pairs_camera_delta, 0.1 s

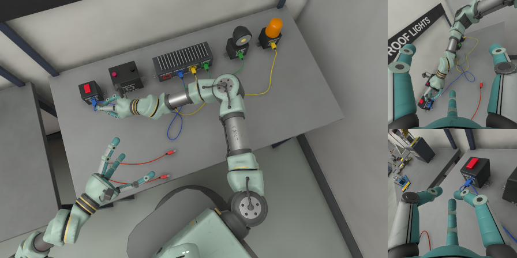R -358 -89 1039, -89 -4 45, 45 -17 88, 20, tips 0 -31 147, 10 6 146, -10 5 146. L -192 88 767, 59 -71 40, 80 59 -13, 142, tips 0 82 147, 71 -41 147, -71 -41 147. Base. Camera 1129, 2 -25 -97

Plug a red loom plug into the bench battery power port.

R: position x=+0 y=+0 z=+0 grip=+1 index index_x=+0 index_y=+0 index_z=+0 middle middle_x=+0 middle_y=+0 middle_z=+0 | L: position x=+0 y=+0 z=+0 grip=-19 thumb thumb_x=+0 thumb_y=-17 thumb_z=+5 index index_x=-16 index_y=+9 index_z=+5 middle middle_x=+16 middle_y=+9 middle_z=+5 | base forward=+0 left=+0 turn_left=+0.0
